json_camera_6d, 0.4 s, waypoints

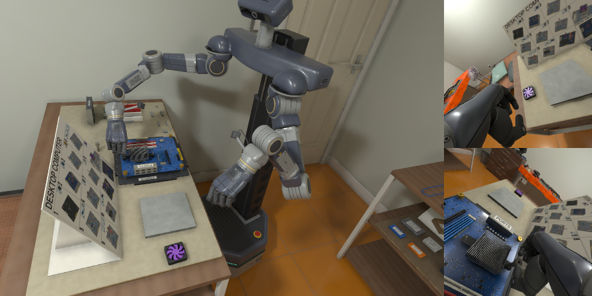R -403 21 1113, -14 80 58, 33 59 -73, 11, tips 14 28 107, 18 64 108, 6 44 74, -10 41 66, -22 39 60. L -2 163 831, -14 80 58, 81 -25 53, 4, tips 18 -33 107, 18 -61 108, 6 -43 74, -10 -40 66, -21 -39 59. Base. Camera 797, 14 -80 -58
{"right": {"position": [-0.403, 0.021, 1.113], "rotation": [0.931, -0.090, 0.353, 0.335, 0.594, -0.732], "gripper": 0.011, "thumb": [0.014, 0.028, 0.107], "index": [0.018, 0.064, 0.108], "middle": [0.006, 0.044, 0.074], "ring": [-0.010, 0.041, 0.066], "little": [-0.022, 0.039, 0.060]}, "left": {"position": [-0.002, 0.163, 0.831], "rotation": [-0.575, -0.545, 0.610, 0.807, -0.252, 0.534], "gripper": 0.004, "thumb": [0.018, -0.033, 0.107], "index": [0.018, -0.061, 0.108], "middle": [0.006, -0.043, 0.074], "ring": [-0.010, -0.040, 0.066], "little": [-0.021, -0.039, 0.059]}, "base": [0.000, 0.000, 0.000]}

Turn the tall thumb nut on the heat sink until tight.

{"right": {"position": [-0.403, 0.009, 1.129], "rotation": [0.929, -0.097, 0.357, 0.343, 0.589, -0.732], "gripper": 0.009, "thumb": [0.019, 0.030, 0.106], "index": [0.018, 0.064, 0.107], "middle": [0.006, 0.043, 0.074], "ring": [-0.010, 0.041, 0.066], "little": [-0.022, 0.039, 0.060]}, "left": {"position": [-0.002, 0.163, 0.831], "rotation": [-0.574, -0.545, 0.610, 0.807, -0.252, 0.534], "gripper": 0.003, "thumb": [0.018, -0.033, 0.107], "index": [0.018, -0.060, 0.108], "middle": [0.006, -0.043, 0.074], "ring": [-0.010, -0.040, 0.066], "little": [-0.020, -0.040, 0.058]}, "base": [0.000, 0.000, 0.001]}
